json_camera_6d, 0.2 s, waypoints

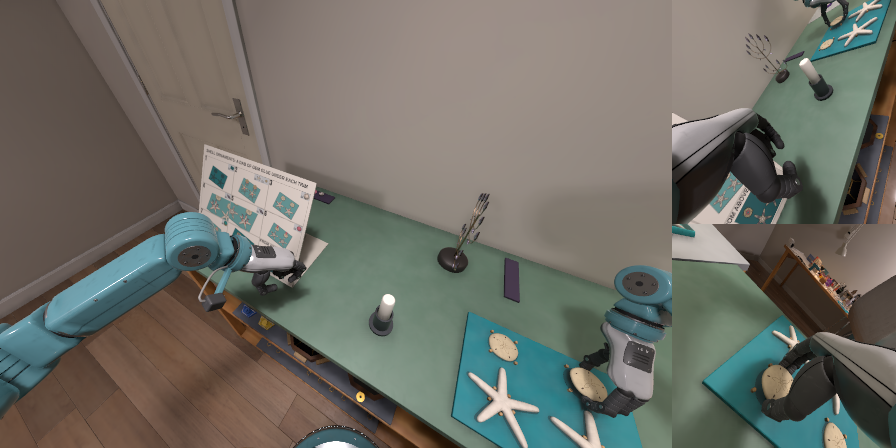R 508 318 446, 0 72 70, -46 62 -64, 52, tips 15 14 124, 21 80 126, 4 80 125. L -119 138 503, 0 72 70, -86 35 -36, 13, tips 18 -27 107, 18 -67 107, 7 -43 74. Base. Head 0 44. Camera 570, 0 -72 -70
{"right": {"position": [0.508, 0.318, 0.446], "rotation": [0.890, 0.318, -0.326, -0.456, 0.618, -0.641], "gripper": 0.052, "thumb": [0.015, 0.014, 0.124], "index": [0.021, 0.080, 0.126], "middle": [0.004, 0.080, 0.125]}, "left": {"position": [-0.119, 0.138, 0.503], "rotation": [0.504, 0.601, -0.621, -0.864, 0.353, -0.360], "gripper": 0.013, "thumb": [0.018, -0.027, 0.107], "index": [0.018, -0.067, 0.107], "middle": [0.007, -0.043, 0.074]}, "base": [0.000, 0.000, 0.000], "head": [-0.002, 0.769]}

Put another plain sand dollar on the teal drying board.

{"right": {"position": [0.507, 0.325, 0.452], "rotation": [0.890, 0.318, -0.326, -0.456, 0.618, -0.640], "gripper": 0.037, "thumb": [0.015, 0.021, 0.124], "index": [0.021, 0.075, 0.125], "middle": [0.004, 0.078, 0.124]}, "left": {"position": [-0.118, 0.138, 0.503], "rotation": [0.504, 0.601, -0.621, -0.864, 0.353, -0.360], "gripper": 0.013, "thumb": [0.018, -0.027, 0.107], "index": [0.018, -0.067, 0.107], "middle": [0.007, -0.043, 0.074]}, "base": [0.000, -0.001, 0.000], "head": [-0.004, 0.770]}
